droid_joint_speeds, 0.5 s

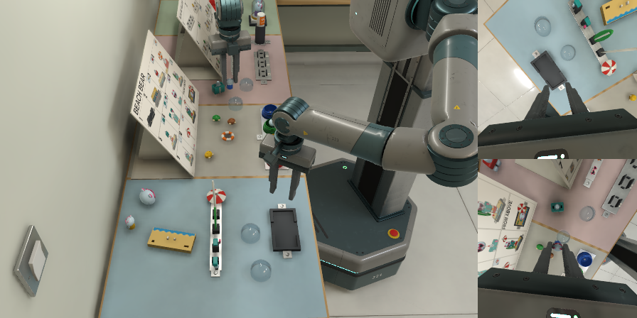R joints 82 44 -97 122 -102 82 -6, 496 -192 126, 0 0 -100, -100 8 0, 27. L joints 81 57 -94 114 80 -81 -79, 534 320 127, 0 0 -100, 69 -73 0, 42. Torso joints 774. Base. Camera 928 1011 1061, -25 -65 -72, -93 36 1

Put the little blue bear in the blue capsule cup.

[-0.12, -0.14, 0.09, 0.24, -0.07, 0.14, 1.98, 0.84, 0.00, 0.00, 0.00, 0.00, 0.00, 0.00, 0.00, 0.67, -0.002, 0.000, 0.000, 0.000]
